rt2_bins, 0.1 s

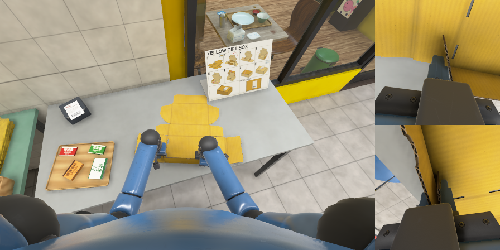R 405 -77 801, 3 1 -100, 100 -5 3, 14. L 428 150 826, 7 0 -100, 1 -100 0, 0. Base. Camera 95 1 1683, 51 0 -86, 1 -100 0

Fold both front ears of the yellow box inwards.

0 128 128 128 128 128 128 254 130 116 128 128 133 128 255 128 128 128
